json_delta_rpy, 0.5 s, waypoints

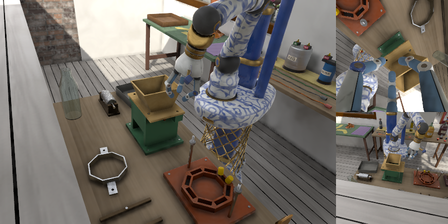R 513 55 270, 2 -24 -97, 6 -97 24, 33, tips 0 -24 147, 21 12 147, -21 12 146. Camera 1100 464 663, -66 -51 -55, -64 77 6

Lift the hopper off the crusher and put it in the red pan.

{"arm": {"position": {"x": -10.6, "y": -70.0, "z": 5.6}, "rotation": {"roll": -4.4, "pitch": 0.6, "yaw": -20.0}, "thumb": {"thumb_x": 0.0, "thumb_y": -0.1, "thumb_z": 0.0}, "index": {"index_x": 0.1, "index_y": 0.0, "index_z": 0.0}, "middle": {"middle_x": -0.6, "middle_y": -0.1, "middle_z": 0.0}}}
